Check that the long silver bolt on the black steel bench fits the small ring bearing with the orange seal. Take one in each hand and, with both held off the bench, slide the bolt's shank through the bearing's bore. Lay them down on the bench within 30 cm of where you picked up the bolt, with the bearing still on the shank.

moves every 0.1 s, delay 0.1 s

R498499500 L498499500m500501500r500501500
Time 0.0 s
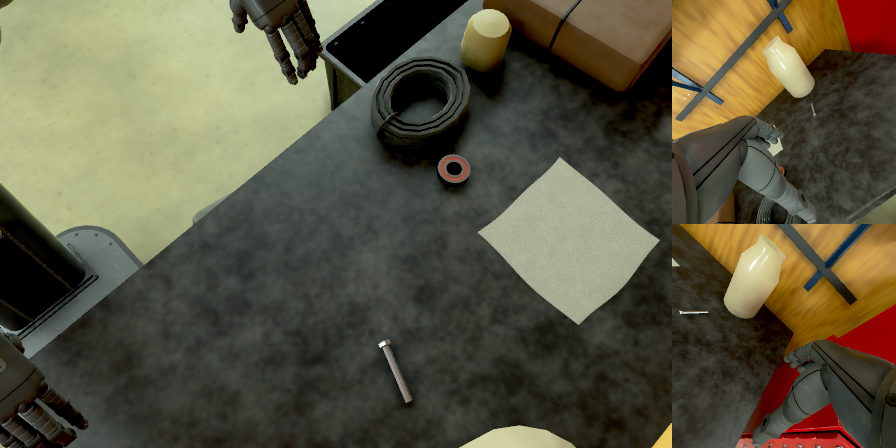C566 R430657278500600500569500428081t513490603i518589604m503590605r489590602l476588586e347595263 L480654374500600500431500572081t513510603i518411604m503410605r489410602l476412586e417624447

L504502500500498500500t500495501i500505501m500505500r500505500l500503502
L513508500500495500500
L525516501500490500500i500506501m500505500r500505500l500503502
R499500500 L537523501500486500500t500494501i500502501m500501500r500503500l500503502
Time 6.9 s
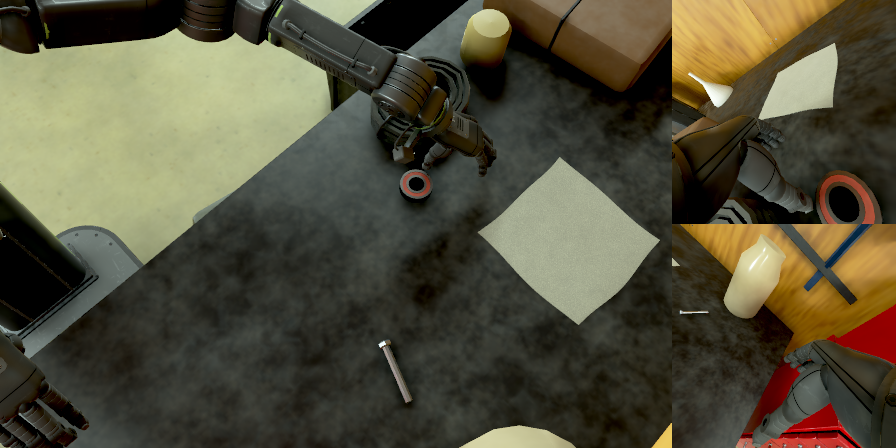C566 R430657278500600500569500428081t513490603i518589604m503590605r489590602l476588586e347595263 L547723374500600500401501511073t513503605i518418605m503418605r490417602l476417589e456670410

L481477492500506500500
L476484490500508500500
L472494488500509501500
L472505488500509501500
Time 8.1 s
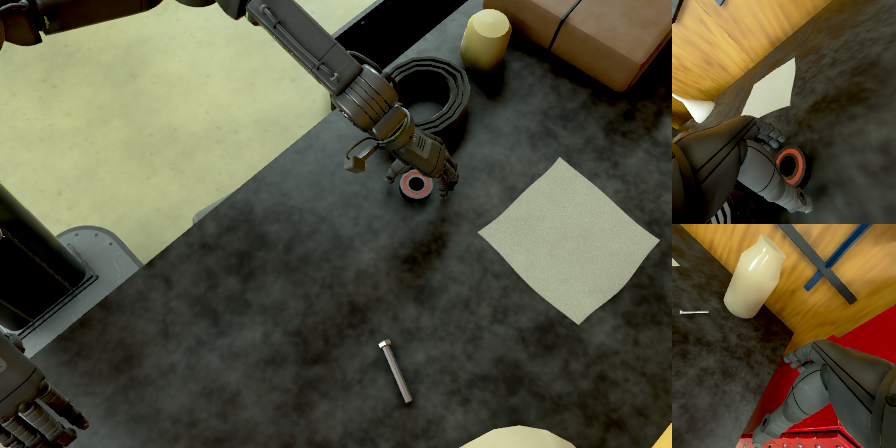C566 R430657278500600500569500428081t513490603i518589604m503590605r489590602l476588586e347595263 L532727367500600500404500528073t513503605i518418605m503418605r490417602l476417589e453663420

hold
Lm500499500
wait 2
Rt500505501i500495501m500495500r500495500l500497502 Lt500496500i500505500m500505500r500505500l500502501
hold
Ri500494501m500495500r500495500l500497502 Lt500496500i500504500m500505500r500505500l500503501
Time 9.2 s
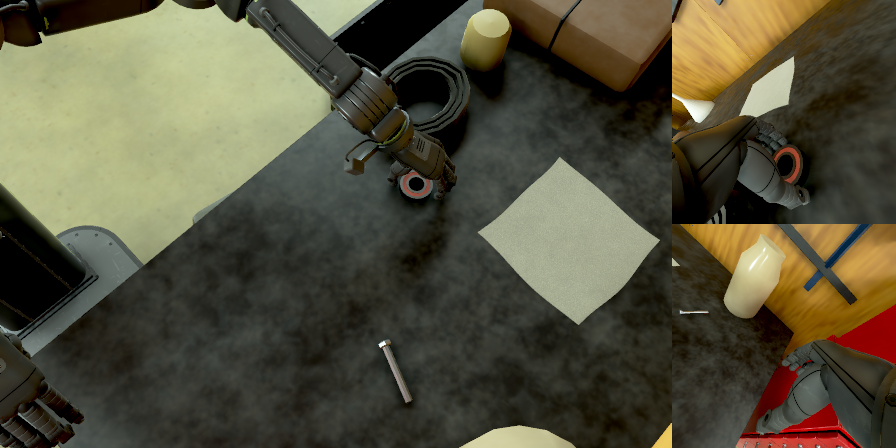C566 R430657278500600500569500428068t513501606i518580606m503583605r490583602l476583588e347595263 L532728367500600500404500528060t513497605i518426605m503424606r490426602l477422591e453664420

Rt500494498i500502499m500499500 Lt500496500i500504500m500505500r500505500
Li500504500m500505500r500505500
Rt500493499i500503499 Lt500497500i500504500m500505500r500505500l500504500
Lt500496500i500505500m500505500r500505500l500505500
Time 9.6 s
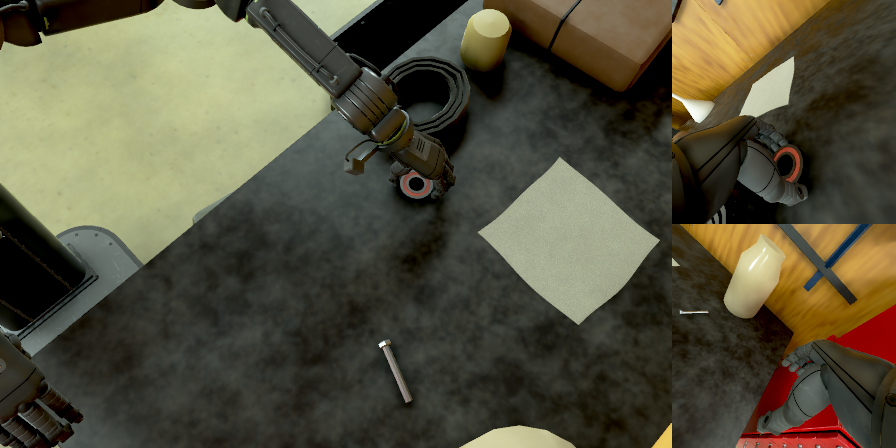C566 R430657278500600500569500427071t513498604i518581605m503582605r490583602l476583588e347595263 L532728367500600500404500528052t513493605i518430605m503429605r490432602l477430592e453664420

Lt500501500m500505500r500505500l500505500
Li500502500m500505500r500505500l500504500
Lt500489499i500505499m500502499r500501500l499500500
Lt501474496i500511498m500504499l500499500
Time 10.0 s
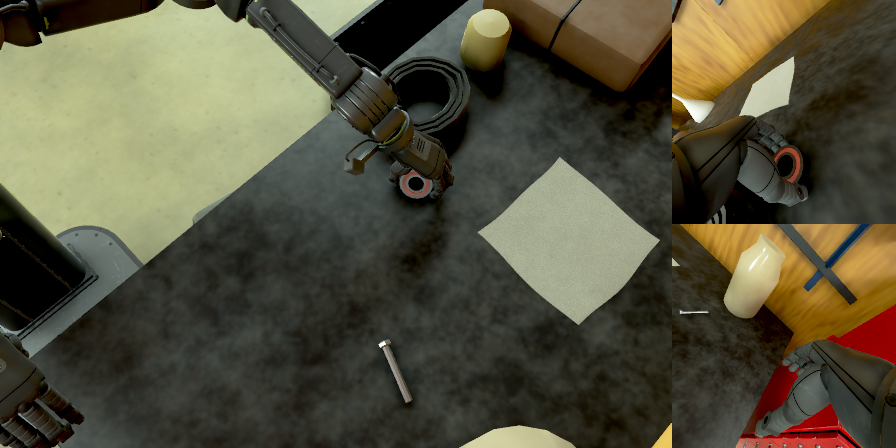C566 R430657278500600500569500427073t513496605i518582605m503582605r490583602l476583588e347595263 L532728367500600500404500528049t513494605i518432605m503433605r490438602l477436592e453664420

Lt502464491i500516497m500507498
Lt502467492
Lt503467491i499520496m500512498r500503500l500503500
hold
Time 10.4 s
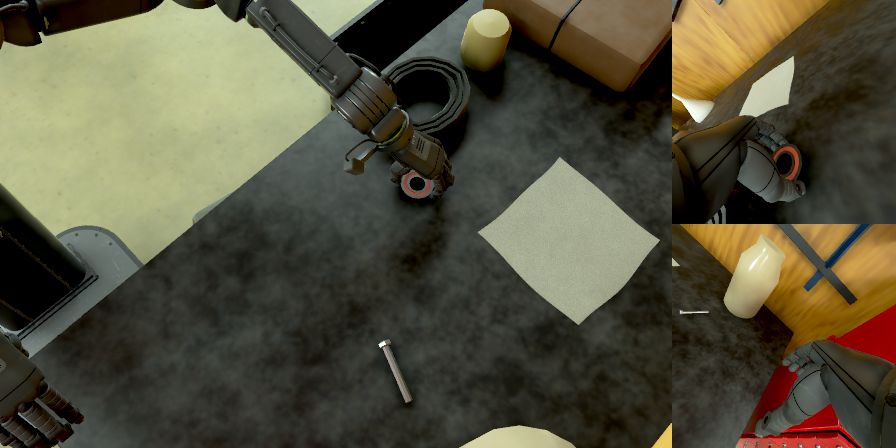C566 R430657278500600500569500428073t513496605i518582605m503582605r490583602l476583588e347595263 L532728367500600500404500528045t513489605i518432605m503431605r490436602l477435592e453664420

Lr500505499
hold
hold
hold
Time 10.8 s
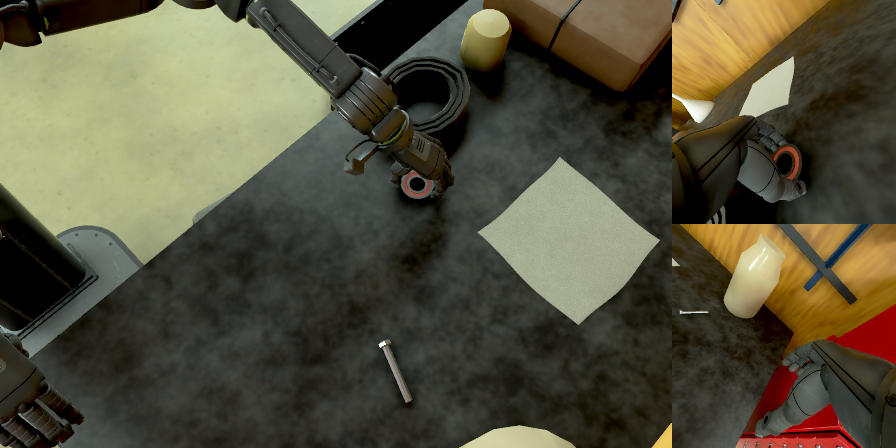C566 R430657278500600500569500427073t513496605i518582605m503582605r490583602l476583588e347595263 L532728367500600500404500528045t514489605i517432605m503432605r489438602l477438592e453664420

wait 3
Lt501467491m501512498
hold
R499500501501499498500 L497494500
R500501502504498495500 L494485499499499501500
R501503503508496491500 L489473496497498504500
R502505503511494486500 L482462492495496508500
R503507504514492482500 L474454486492493513500
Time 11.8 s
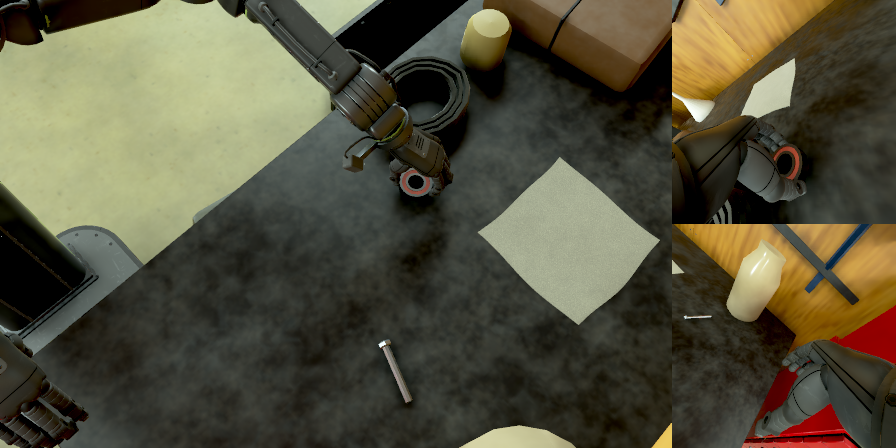C566 R431658279504600504570500429073t513496605i518582605m503582605r490583602l476583588e345595261 L531725367498600499404498527045t514489605i517432605m503432605r489438602l477438592e453662421

R505509506517491479500 L467452481489490518500t500467490
R506510507518491478500 L462454476486488522500
R507511508519490478500 L458458473484487525500
R507511509519490478500 L457462471483486527500
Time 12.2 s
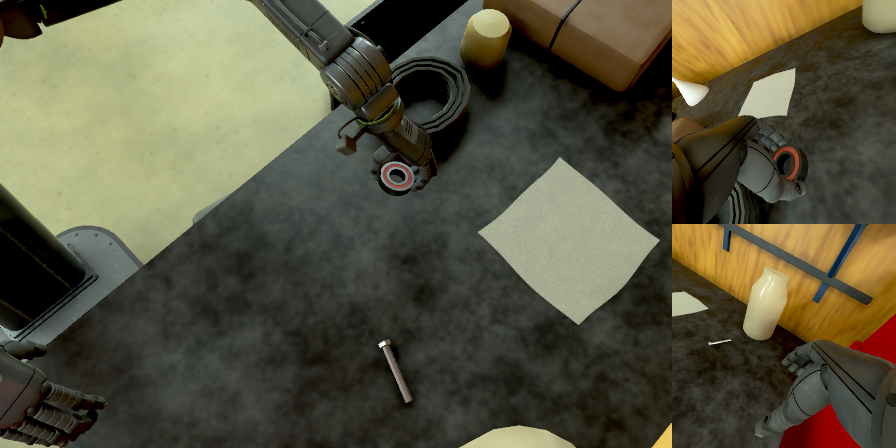C566 R434661281525594521576495435073t513496605i518582605m503582605r490583602l476583588e340602252 L521711361481597487403484519045t513489605i517433605m503432605r489438602l477438592e452655424

R507512509519490477500 L455466471483486528500
R507513509519490477500 L455469470483485528500
R508514510519490477500 L455471469483485528500
R508514510519490477500 L455474469482485529500
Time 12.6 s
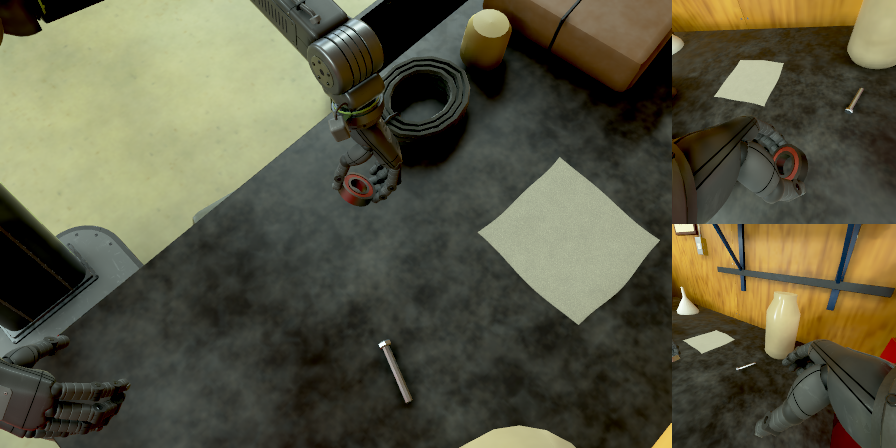C566 R438664285543579544581487443073t513496605i518582605m503582605r490583602l476583588e336616241 L506699351458583465410458508045t512489604i517433605m503432605r489438602l477438592e451652425

R509515511519490477500 L454476469482485529500
R510516512519490477500e497603490 L454478468482485529500e498495503
R511517513519490477500e498613502 L454479467482485528500e496492505
R513518514519491477500e500619517 L453481466482486528500
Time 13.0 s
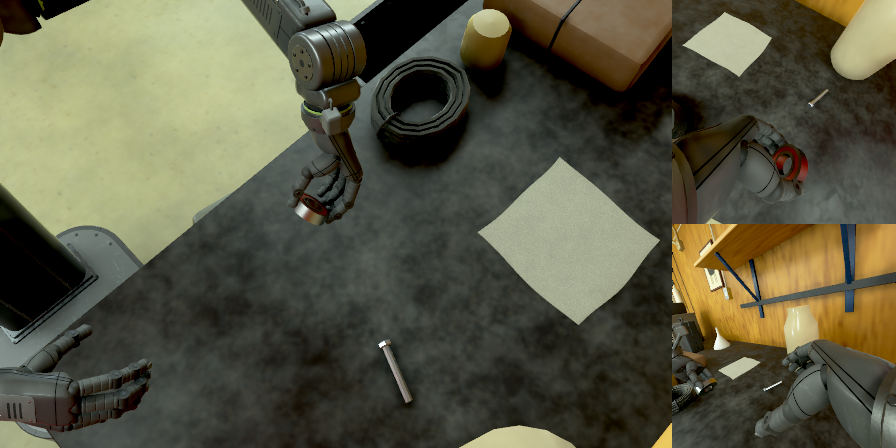C566 R442668289554555564583478449073t513496605i518582605m503582605r490583602l476583588e335643234 L491691340443558442427432505045t512489604i517433605m503432605r489438602l477438592e450650426

R515519515520491477500e503615533 L452482465482485528500
R517521519520492477500 L453484465483486527500
R521523525519492477500 L456487467485487525500
R523523530517494480500 L462489470487489522500
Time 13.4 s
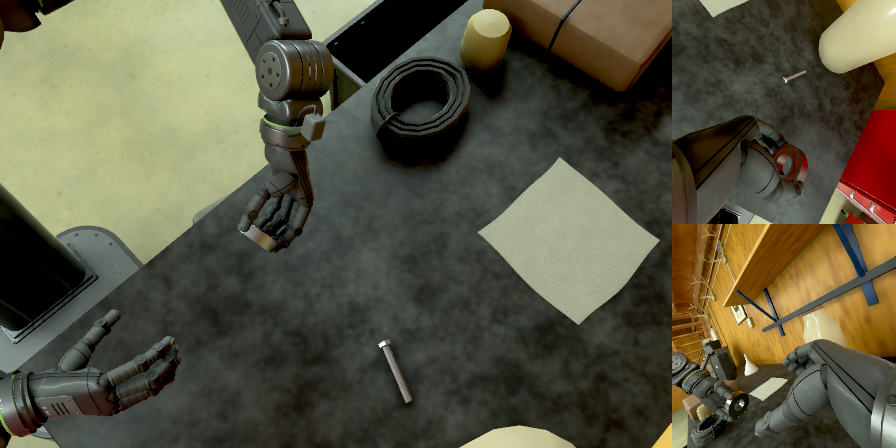C566 R447673296555526579582467454073t513496605i518582605m503582605r490583602l476583588e336679241 L475684328441526424450414509045t512489604i517433605m503431605r489438602l477438592e449646428

R523519534513496485500 L468492474490491517500
R521514533509498490500 L475494479492494512500
R518508530e522517531 L481495483495496507500
R513504524502500497500 L488496488497498504500
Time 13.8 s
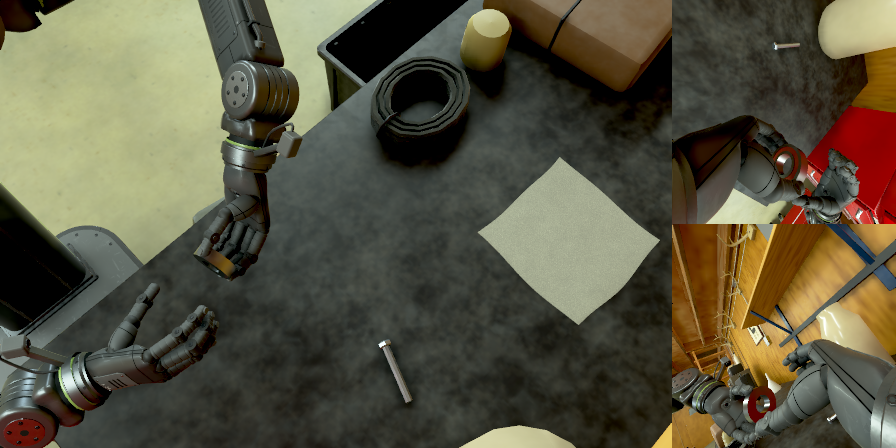C566 R455679306552503585578459453073t513496605i518582605m503582605r490583602l476583588e344697257 L464681318447504416467407516045t512489604i517433605m503431605r489438602l477438592e449647428

R509501517
R505500511
hold
L498499500
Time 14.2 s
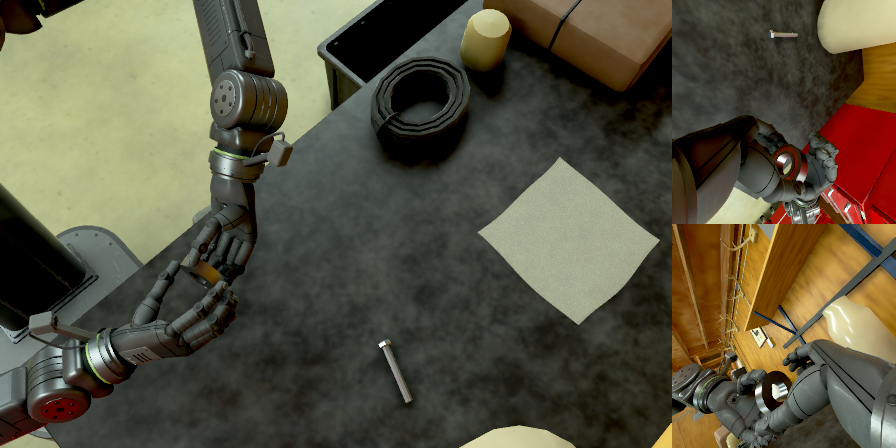C566 R459680313552500585577457453073t513496605i518582605m503582605r490583602l476583588e349699263 L462680315448500415471406518045t512489604i517433605m503431605r489438602l477438592e450649427

hold
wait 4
R497499501 Lt503467491m501513497r501504499
hold
hold
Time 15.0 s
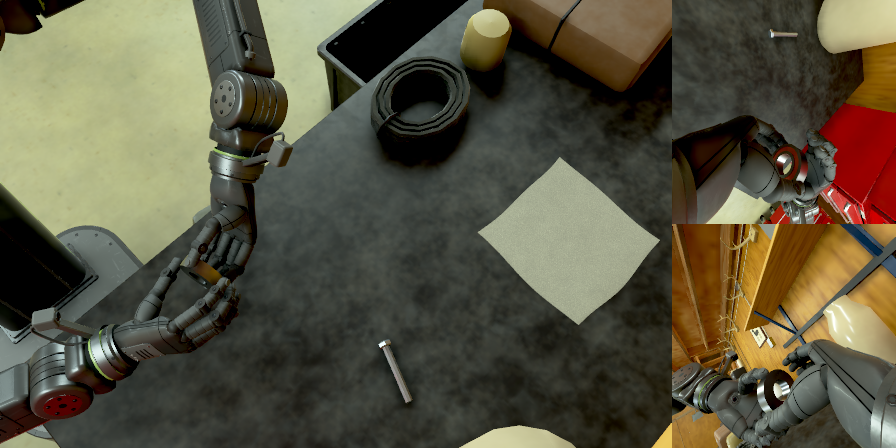C566 R460680313552500585577458453073t513496605i518582605m503582605r490583602l476583588e349700264 L462680315448500415471406518045t512489604i517433605m503432605r489438602l477438592e450649427

hold
Rt500502500i500496500m500497500r500498500
Rt500504500i500494500m500495500r500495500l500498501
Ri500494500m500495500
Rt500503500i500494500m500495500r500495500l500498501
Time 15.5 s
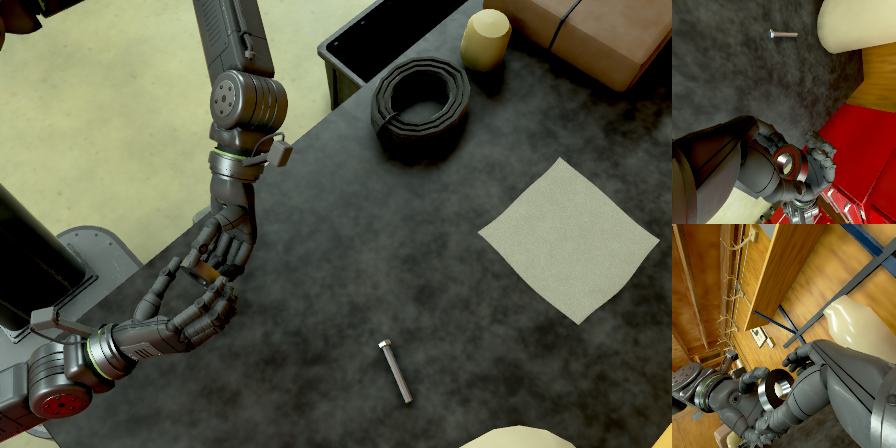C566 R459680313552500585577458453068t513498605i518579605m503579605r490581602l476583589e349700264 L462680315448500415471406518045t513489604i517433605m503432605r489438602l477438592e450649427

Rt500503500i500494500m500495500r500495500l501497501
Rt500503500i500494500m500495500r500495500l501496501
Rt500503500i500494500m500495500r500495500l500497501
Rt500503500i500495500m500495500r500495500l500495501
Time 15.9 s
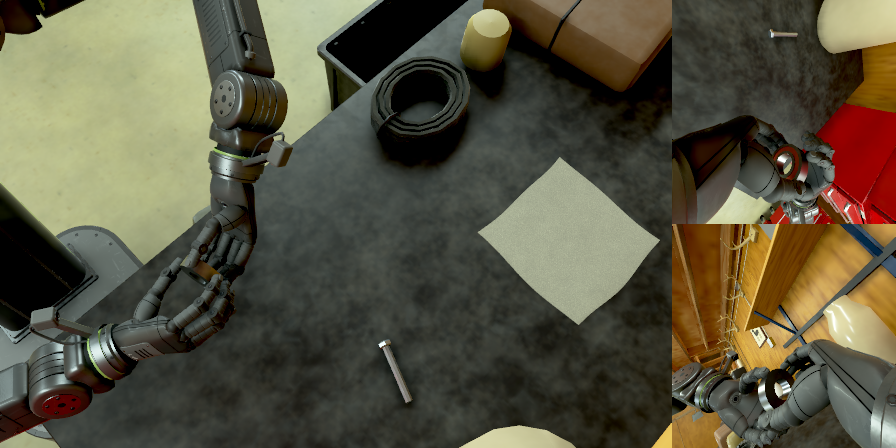C566 R459680313552500585577458453057t513502605i518571605m503573605r490575602l477578590e349700264 L462680315448500415471406518045t513489604i517433605m503432605r489438602l477438592e450649427

Rt500503500i500495500m500495500r500495500l500491501
Rt500503500i500500501m500495500r500495500
R498499500t500503500i500501500m500495500r500495500l500494500
Rt500503500m500501500r500495500l500494500
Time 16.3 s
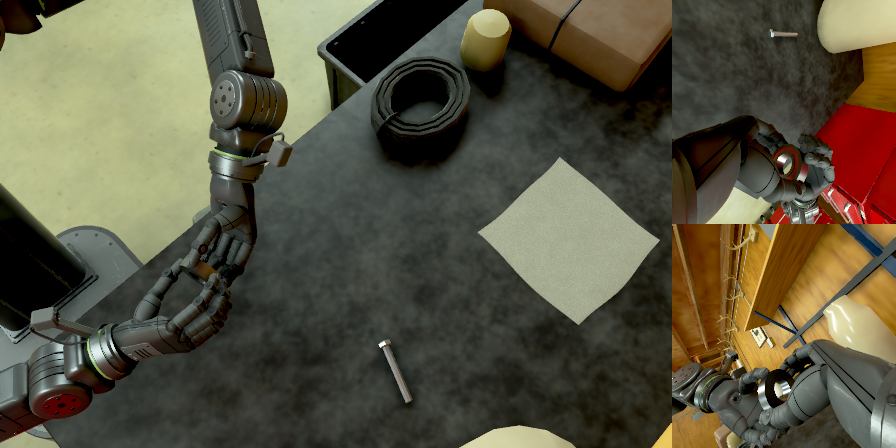C566 R459680313552500585577458453050t513505605i518568605m503568605r490568602l477569592e349700264 L462680315448500415471406518045t513489604i517433605m503432605r489438602l477438592e450649427

Rt500503500m500501500r500495500l500494500
Rt500504500i500497500m500497500l500497500
Rt501516498i500490499m500492498
Rt502528495i500484498m500489498
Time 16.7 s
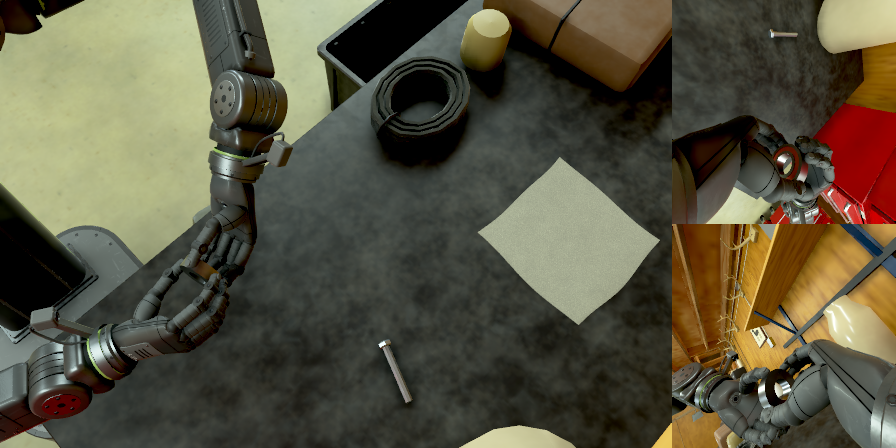C566 R459680313552500585577458453048t513508605i518568605m503568606r490563602l477563591e349700264 L462680315448500415471406518045t513489604i517433605m503432605r489438602l477438592e450649427

Rt502532493i499483497m500489497
Rt502533491i499481496m501486497r500498500
Ri499480496m501485497r500494499l500497500
hold
Rt501532491
Rt501530493i499483497m500486497
Rt500524496i499486498m500488498
Rr501497499 Lt500483497i500510499m500507498r500502500
Rm501489497 Lt499500500i500501500m500501500r500501500
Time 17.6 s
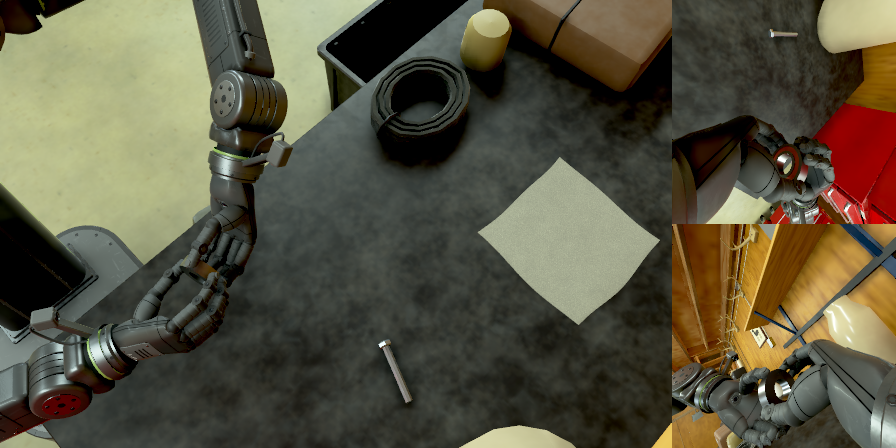C566 R459680313552500585577457453045t514509605i518566605m503567606r489561602l477561591e349700264 L462680315448500415471406518045t513489604i517432605m503432605r489438602l477438592e450649427

Lt500501500i500499500m500499500r500499500l500499500
Rt500525495 Lt500501500i500498500m500498500r500498500l500498500
Lt501501500i500498500m500498500r500497500l500497500
Lt501502500i500498500m500498500r500497500l500496500
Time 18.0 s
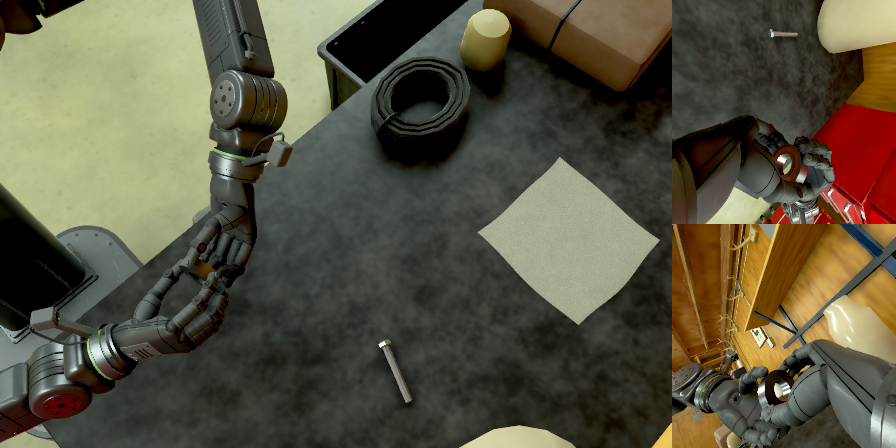C566 R459680313552500585577457453045t513509605i518565606m503566606r490560602l477561591e349700264 L462680315448500415471406518050t513491604i518430605m503429605r489436602l477436592e450649427

Rt500529494i499486497m501489497 Lt500508500i500492500m500492500r501488500l500488500
Rt501532493i499484497m501488497 Lt500510500i500490500m500490500r501484499l500487499
Rt501535491i499483496m501487497r500497500 Lt499507500i500493500m500493500r500488500
Rt502535491 Li500499500m500498500r500495500l500495498
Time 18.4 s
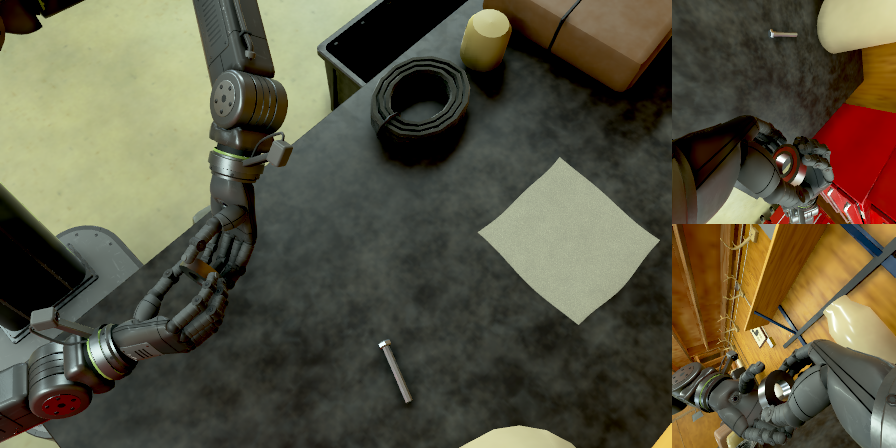C566 R459680313552500585577458453044t513508605i518565605m504566606r490560602l477561591e349700264 L462680315448500415471406518066t513499605i518421605m503421606r490423602l477423591e450649427

Rt501527495i499487498m500489498 Li500501500m500502500
Rt501525496i499488498m500490498 Lt500499500r500501500
Rt501525495
hold
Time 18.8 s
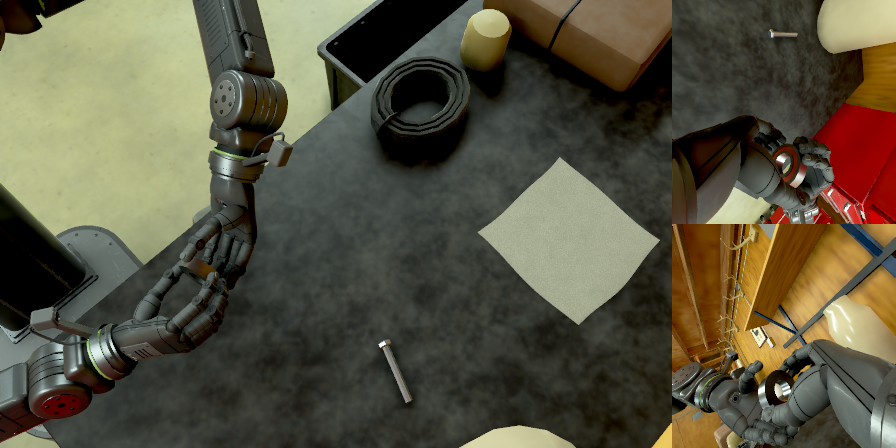C566 R459680313552500585577458453045t512508605i518565605m503566606r489560602l477561591e349700264 L462680315448500415471406518067t513500605i518421605m503422605r490421602l477422590e450649427

L502500504
L508500511502500498500
L518501516505501494500
L528503517511503489500
L536505513516505484500
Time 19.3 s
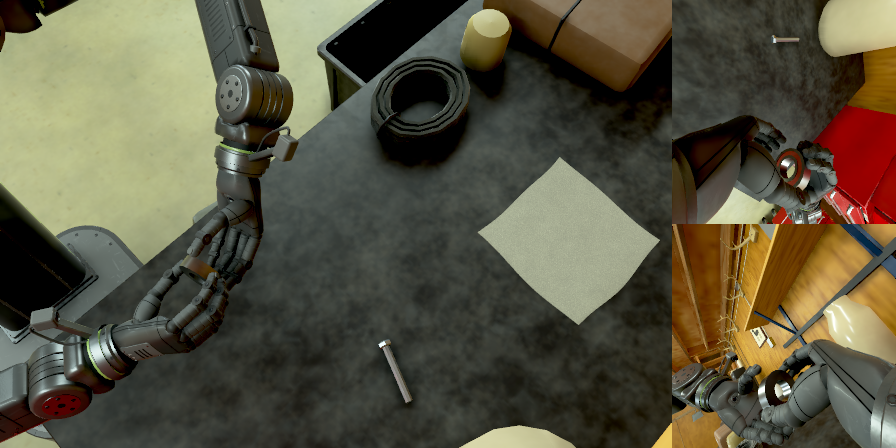C566 R459680313552500585577458453045t512508604i518565605m503566606r489560602l477561591e349700264 L464681318448503415469406516066t513500605i518421605m503422605r490421602l477422590e449647428

L541508506520506480500
L542510498523505477500
L541511492524505475500e522535458
L538512487524505475500e523524452
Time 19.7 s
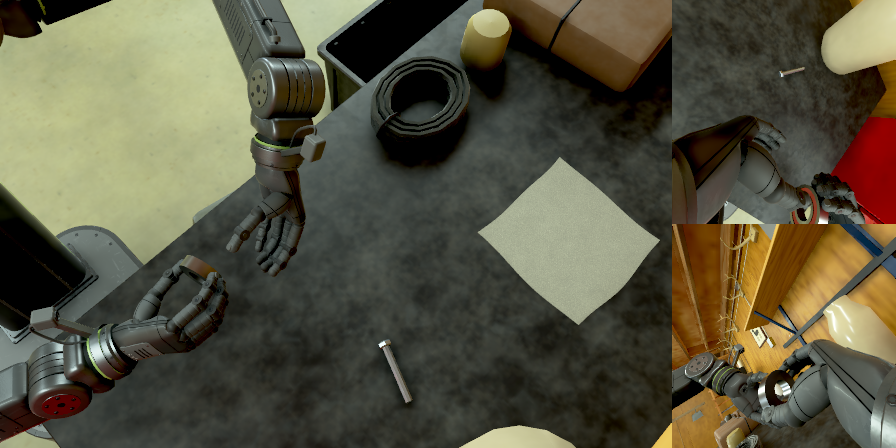C566 R459680313552500585577458453045t512508604i518565605m503566606r489560602l477561591e349700264 L477684321445530422450413501066t513500605i518421605m503422606r490421602l477422590e453656422

L536512483524505475500e522511452
L534513480524505474500e521497453
L534514479524506474500e520485453
L534516478524506474500e518479453
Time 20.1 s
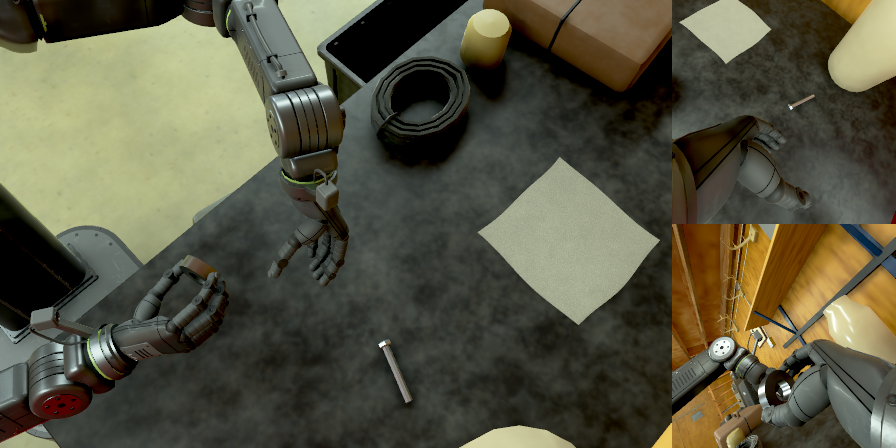C566 R459680313552500585577458453045t512508604i518565605m503566606r489560602l477561591e349700264 L490690317454564438428432484066t513500605i518421605m503422606r490421602l477422590e460661407

L534518477525506474500e515479451
L534521476525505473500e512482448
L533524474524506473500e509483445
L532527473523506475500e505485443
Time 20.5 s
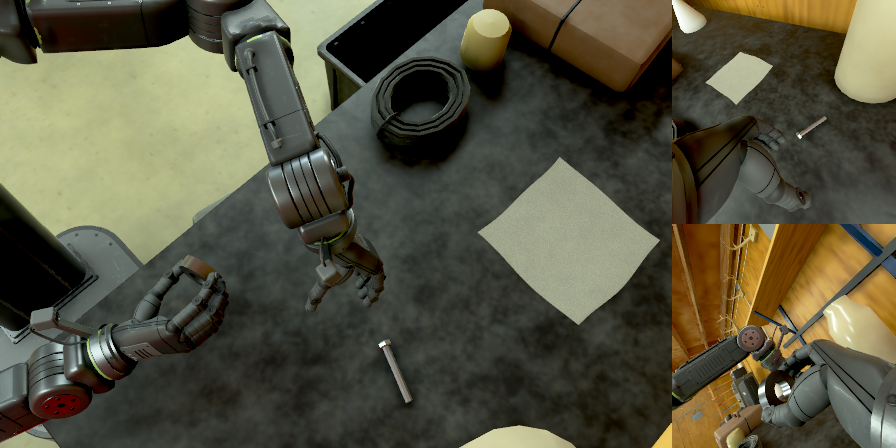C566 R459680313552500585577458453045t512508604i518565605m503566606r489560602l477561591e349700264 L503697310472588462411461475066t513500605i518421605m503422606r490421602l477422590e465655392

L530530475520505477500e502489442
L526529479516504481500e499496448
L520527484511503486500e497501458
L513523489507502491500e496508471
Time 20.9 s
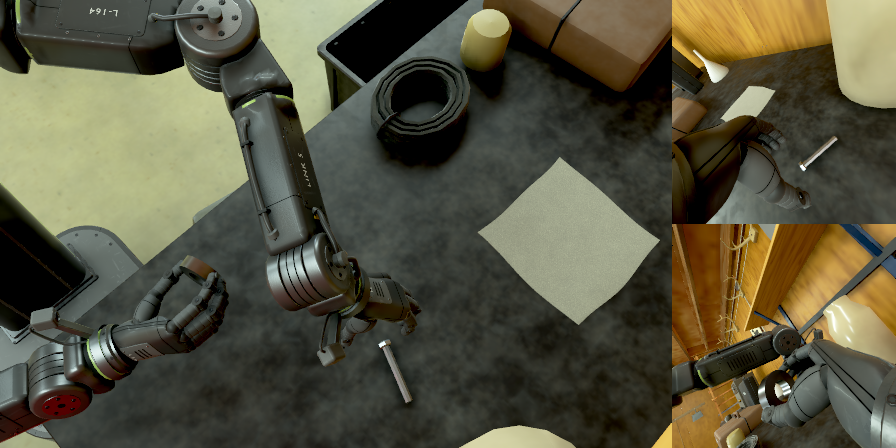C566 R459680313552500585577458453045t512508604i518565605m503566606r489560602l477561591e349700264 L514708302494599485404490475066t513500605i518421605m503422606r490421602l477422590e466651374

L508517493e497509479
L504512496
L501506498501500498500
hold
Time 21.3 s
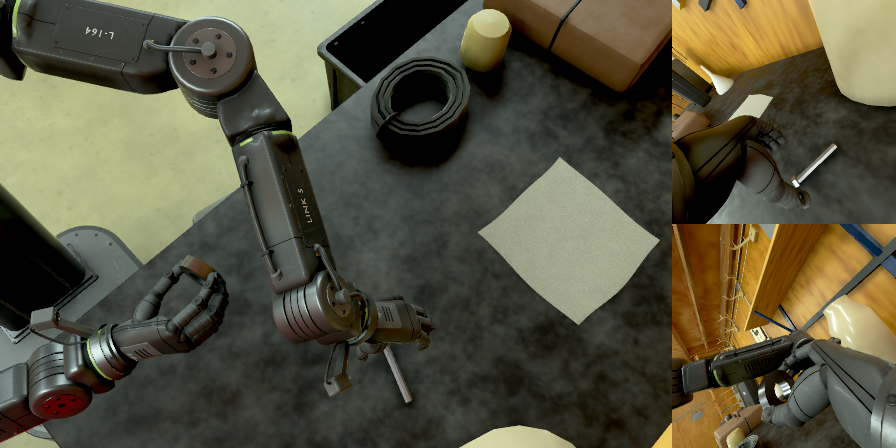C566 R459680313552500585577458453045t512508604i518565605m503566606r489560602l477561591e349700264 L518715300501600491403499477066t513500605i518421605m503422606r490421602l477422590e465653367

hold
hold
hold
hold
hold
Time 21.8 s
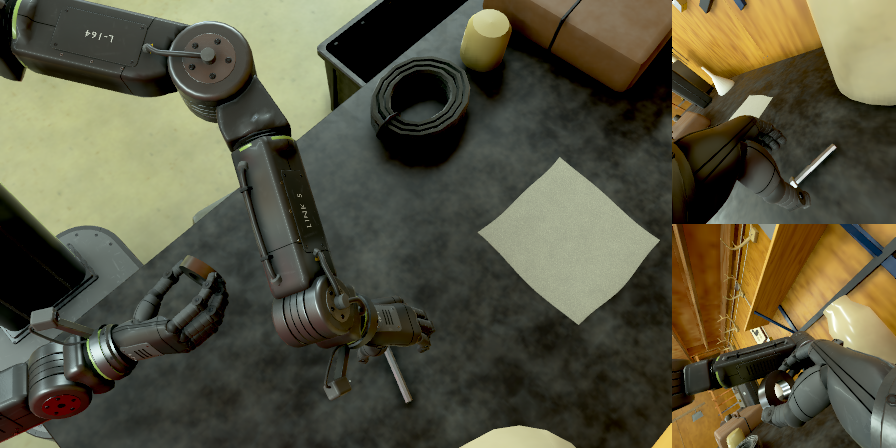C566 R459680313552500585577458453045t512508604i518565605m503566606r489560602l477561591e349700264 L518716299502600492403500477066t513500605i518421605m503422606r490421602l477422590e465653366

L498498500
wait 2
Rt502526496m501489497 L499502500t500495500i500506500m500505500r500506500l500506501
L500507500t500489500i500511500m500511500r500511500l500512501
L500513499t500488500i500512500m500512500r500512500l500512501
L500518499t500489500i500510500m500510500r500510500
Rt502528494i499487497r501496499 L500520500i500504500m500502500
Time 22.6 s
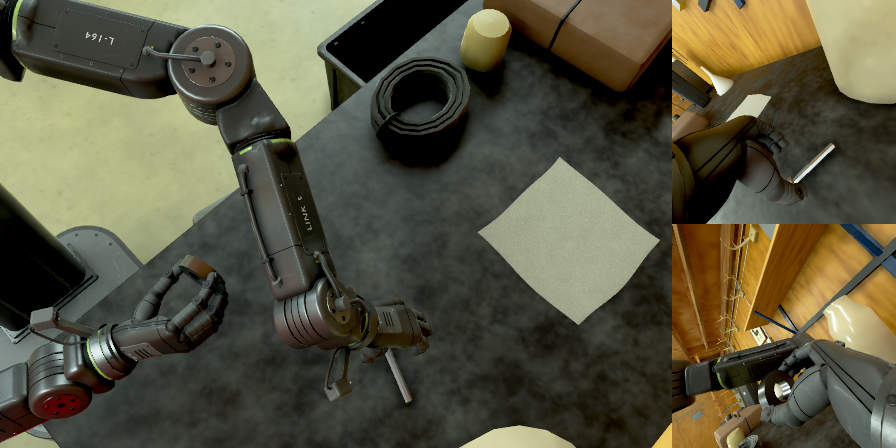C566 R459680313552500585577458453045t513508605i518565605m503566606r489560602l477561591e349700264 L519718299502600492403500477048t513491605i518431605m503431606r490431602l477433592e464655365

Rt502531493i499485497m501488497 L500519499t500501500m500502500r500501500
Rt502534491i499483496 L499517500t500501500i500501500r500501500
Rt502536491m501487496r501496499 L498514500t501489498i500507499m500505499
Ri499482496 L498510500t500498500i500502500m500502500
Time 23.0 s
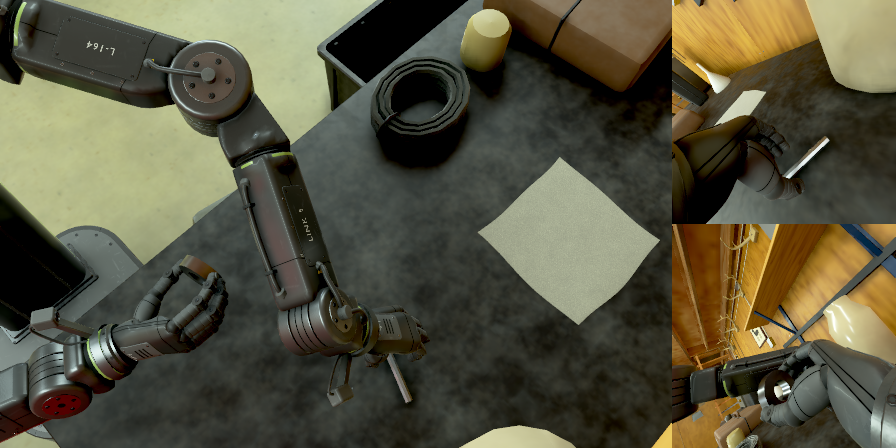C566 R459680313552500585577458453044t514508605i518565605m503566606r489560602l477561591e349700264 L519724299502600492403500477040t513487605i518435605m503435606r490435602l477435592e463658363

Rt500527494i499487497m500489497r501497499 L498507500t500493499i500504499m500503499
Rt500526495m500490497 Lt499504500i500497500m500499500
Ri499488498
Rr501498500 Lt500503501i500497501
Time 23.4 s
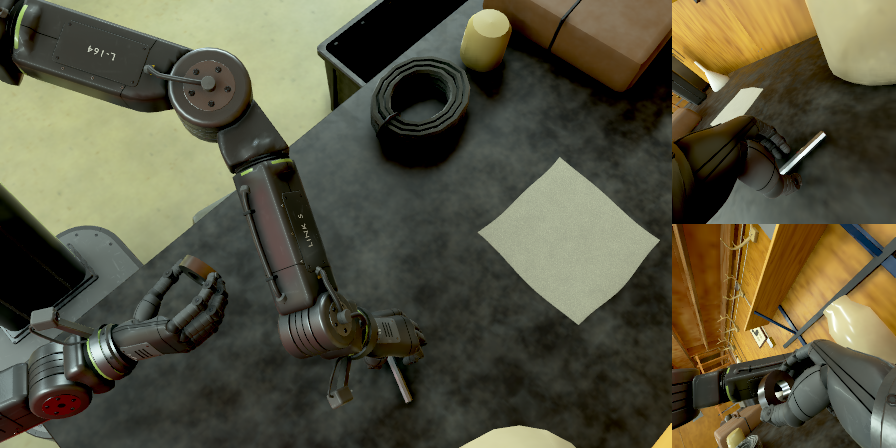C566 R459680313552500585577458453045t513508605i517565605m503565605r490560602l477561591e349700264 L519728299502600492403500477030t513481604i518440605m503438605r490436602l477435592e463660362

hold
hold
Lt500495500i500505500m500505500r500505500l500503500
Lt500494500i500506500
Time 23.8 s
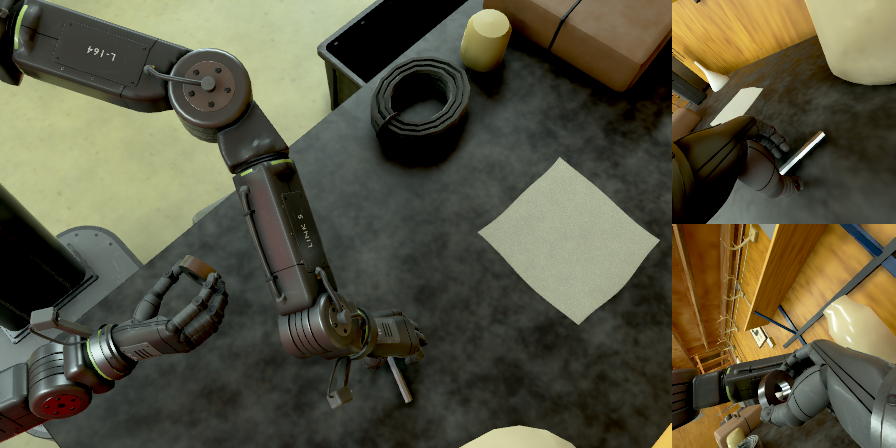C566 R459680313552500585577458453045t513508605i517565605m503566605r490560602l477561591e349700264 L519728299502600492403500477035t513484605i518437606m503437605r490436602l477435592e463660362

Lt500494500i500506500m500505500r500505500l500504500
Lt500495500i500506500m500505500r500505500l500504500
Lt500495500i500506500m500505500r500505500l500504500
Lt500495500i500506500m500505500r500505500l500505500
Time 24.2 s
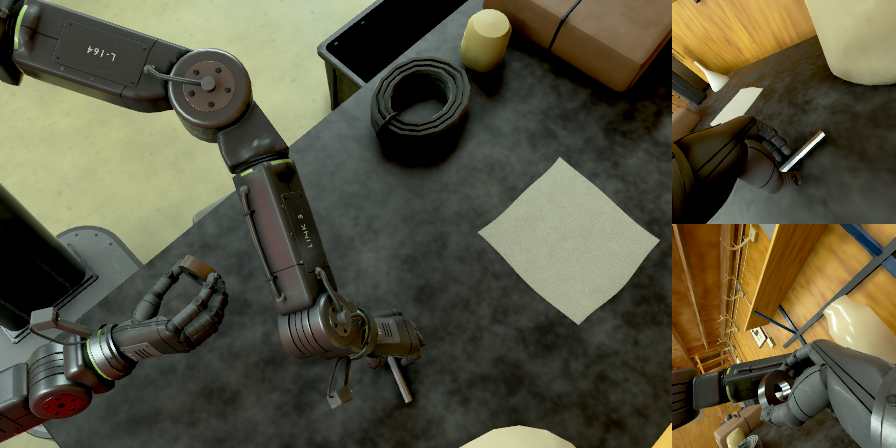C566 R459680313552500585577458453045t513508605i517565605m503566605r490560602l477561591e349700264 L519728299502600492403500477022t513478605i518444606m503443605r490442602l477440592e463660362

Lt500495500i500506500m500505500r500505500l500505500
Lt500495500i500506500m500505500r500505500l500506500
Lt500499499i500501499m500505500r500505500l500506500
Rt499526496m501490498r500496499 Li500501499m500505500r500505500l500506500
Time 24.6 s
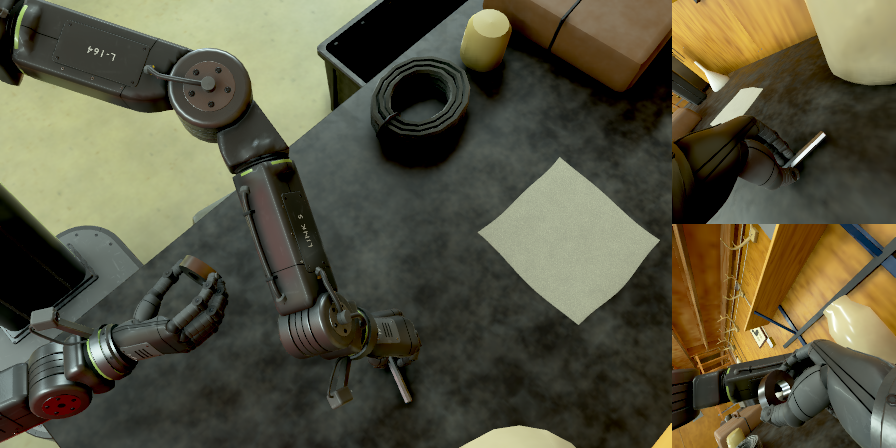C566 R459680313552500585577458453045t513508605i517565605m503566605r490560602l477561591e349700264 L519728299502600492403500477012t513474605i518449606m503449605r490449602l477446592e463660362

Lt500496499i500505499m501500500r500506500l500507500
Lt501483495i499511497m500502498r500506500l500506500
Rt500530494i500486498 Lt503471489i499516495m500505497
Rt501533492i500485497m501488497 Lt504465483i499519492m500508496r501505498
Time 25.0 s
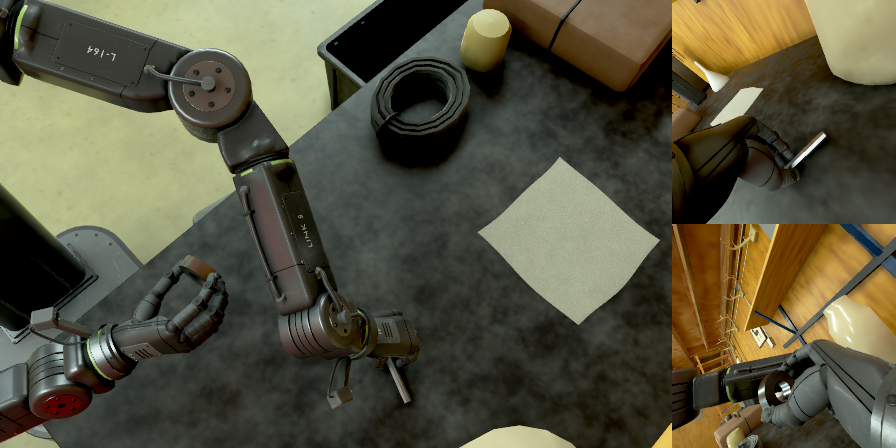C566 R459680313552500585577458453045t512508605i517565605m503566605r489560602l477561591e349700264 L519728299502600492403500477011t513474605i518450606m504451605r489454603l477454592e463660362

Rt502536491i499483496r501496499 Li499520491r501507497
Ri499483496m501487497
Rt502528494i499487497m501489497 Lt502469484i501522490
Rt501526496i499488498m501490498r500497499
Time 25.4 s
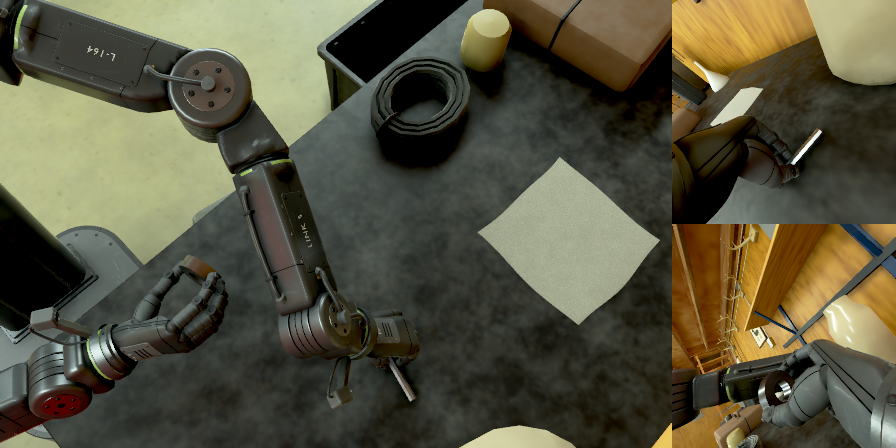C566 R459680313552500585577458453044t512508605i517565605m503566605r490560602l477561591e349700264 L519728299502600492403500477008t515471605i517449606m503452605r489456603l477455592e463660362

hold
Rt501526495
Ll502501499
Li499514495l505508496
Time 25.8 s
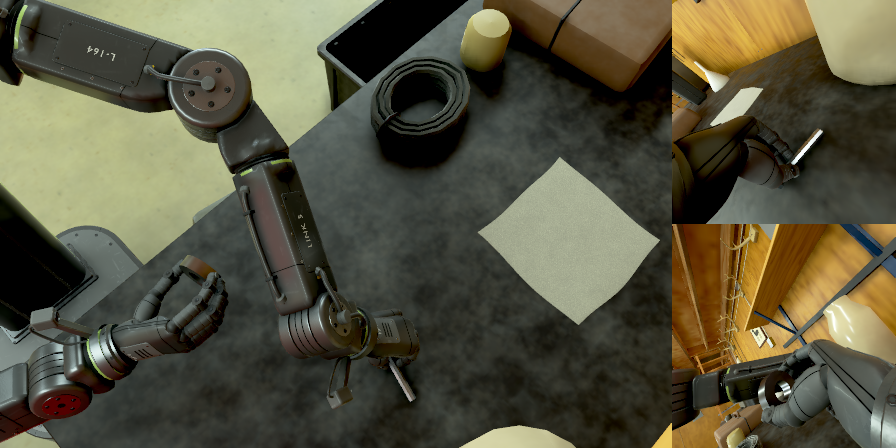C566 R459680313552500585577458453045t512508605i517565605m504566606r489560602l477561591e349700264 L519728299502600492403500477008t515471605i517450606m503452605r489456603l477455592e463660362

Rt502528494 Ll506509496
Rt502531493i499485497m500489497 Ll505509495
Rt503534492i499484497m500488497r501496499 Lt500470484l503506496
Rt502532493 Lt500470485
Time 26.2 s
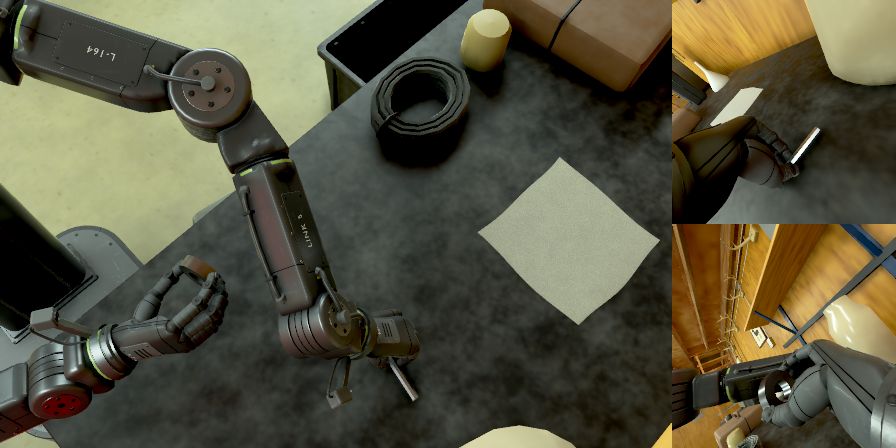C566 R459680313552500585577458453044t512508605i517565605m503566606r489560602l477561591e349700264 L519728299502600492403500477008t515470604i516448607m503452605r489456603l483465587e463660362

Rt502526495i500488497m501490497r501497500 Li501513496m501508496l501503497
Lt500471485
hold
Ri499488498
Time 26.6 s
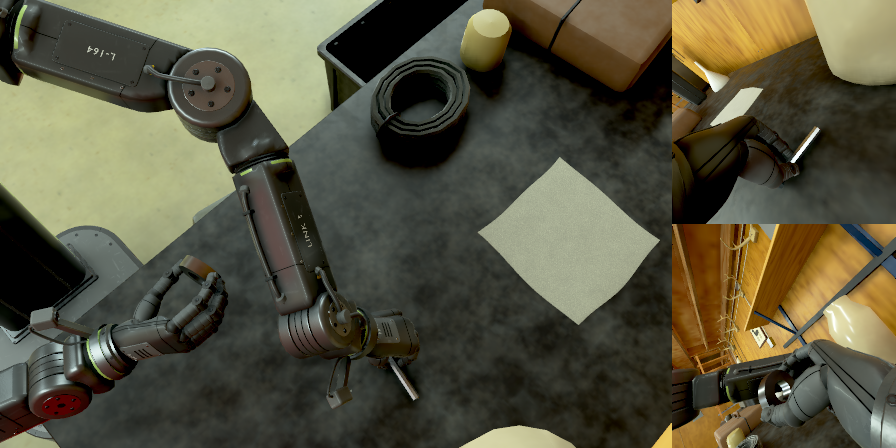C566 R459680313552500585577458453045t513508605i518565605m503566605r489560602l477561591e349700264 L519728299502600492403500477008t515469604i518447607m503451605r489456603l485469584e463660362

Rt501528495i499487498r501496499
Rt501531493i499485497m500489497
Rt502534492i499483497m500488497
Rt501526495i499488498m501490498r500497499
